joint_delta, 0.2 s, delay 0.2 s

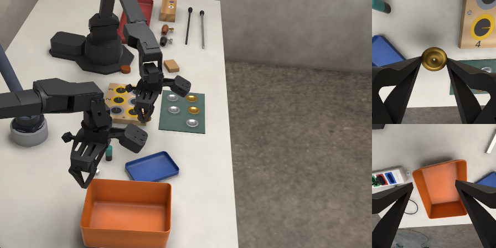R joints 45 -7 107 -2 83 43, 283 -257 177, -2 -6 -100, -4 100 -6, 66. L joints 56 25 81 1 75 59, 319 82 91, -1 0 -100, -6 100 0, 39. Camera 553 -926 913, -9 77 -63, 98 19 10

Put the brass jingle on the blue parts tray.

L502667222503609500496
